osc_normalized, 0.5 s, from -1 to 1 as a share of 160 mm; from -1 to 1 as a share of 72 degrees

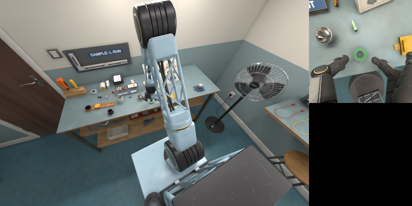R 622 -89 60, 29 -11 -95, -37 -93 0, 66, tips 0 -46 176, 30 124 157, 0 43 178, -30 124 158. Base. Camera 8 171 858, 55 -27 -79, -43 -90 0

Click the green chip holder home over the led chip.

[0.024, -0.003, -0.113, 0.000, 0.000, 0.000, 0.13, 0.000, 0.000, 0.000, 0.000, 0.000, 0.000, 0.000, 0.000, 0.000, 0.000, 0.000, 0.000, 0.000, 0.000, 0.000]
